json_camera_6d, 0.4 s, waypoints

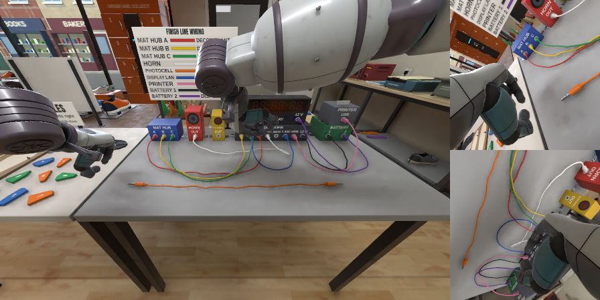R 143 -68 475, 93 21 32, -36 27 89, 6, tips 24 40 133, 27 78 136, 8 54 93. L -390 53 467, -37 73 57, 0 62 -79, 6, tips 24 -39 133, 26 -77 135, 8 -54 93. Base. Head 0 33. Camera 393, 0 -84 -55
{"right": {"position": [0.143, -0.068, 0.475], "rotation": [-0.101, 0.941, -0.323, -0.364, 0.267, 0.892], "gripper": 0.006, "thumb": [0.024, 0.040, 0.133], "index": [0.027, 0.078, 0.136], "middle": [0.008, 0.054, 0.093]}, "left": {"position": [-0.390, 0.053, 0.467], "rotation": [0.927, 0.295, 0.230, -0.001, 0.617, -0.787], "gripper": 0.006, "thumb": [0.024, -0.039, 0.133], "index": [0.026, -0.077, 0.135], "middle": [0.008, -0.054, 0.093]}, "base": [0.000, 0.000, 0.000], "head": [0.000, 0.577]}

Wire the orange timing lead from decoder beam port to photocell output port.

{"right": {"position": [0.215, -0.048, 0.448], "rotation": [-0.463, 0.880, -0.103, -0.345, -0.072, 0.936], "gripper": 0.007, "thumb": [0.024, 0.039, 0.133], "index": [0.027, 0.077, 0.136], "middle": [0.008, 0.054, 0.093]}, "left": {"position": [-0.354, 0.050, 0.465], "rotation": [0.927, 0.296, 0.230, -0.001, 0.616, -0.788], "gripper": 0.006, "thumb": [0.024, -0.039, 0.133], "index": [0.026, -0.077, 0.135], "middle": [0.008, -0.054, 0.093]}, "base": [0.000, 0.000, 0.000], "head": [-0.001, 0.577]}
